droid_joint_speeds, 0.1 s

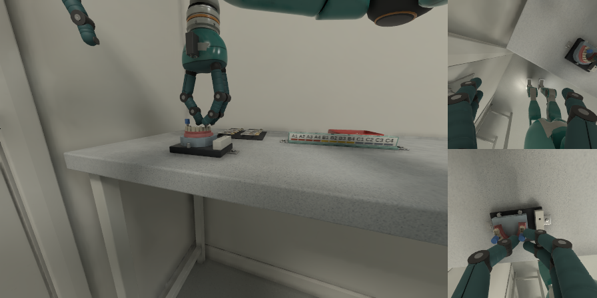R joints 119 41 -67 90 97 -99 -164, 501 -4 73, 0 1 -100, -49 -87 -1, 5, tips 0 -14 146, 12 10 147, -12 8 146. L joints 162 -17 111 107 62 99 -146, 452 231 192, 0 0 -100, 0 -100 0, 126, tips 0 75 145, 12 -74 147, -12 -74 147. Torso joints 371. Base. Camera 186 -10 84, 96 -10 -24, -11 -99 0

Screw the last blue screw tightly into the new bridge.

[0.00, 0.01, -0.01, 0.01, 0.00, 0.01, 0.34, 0.98, 0.000, 0.033, -0.008, 0.000, 0.000, 0.000, 0.000, 0.000, 0.000, 0.00, 0.00, 0.00, 0.00, 0.00, 0.00, 0.00, 0.00, 0.000, 0.000, 0.000, 0.000, 0.000, 0.000, 0.000, 0.000, 0.000, 0.000, 0.000, 0.000, 0.00]
